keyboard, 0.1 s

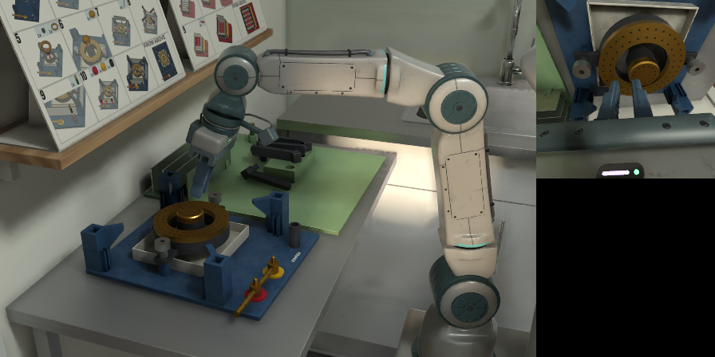R -126 504 1009, -33 94 1, -27 -9 -96, 16. Base. Camera 623, 0 43 90, 100 1 0

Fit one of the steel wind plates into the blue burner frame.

> d3 w5 k2 e3 l1
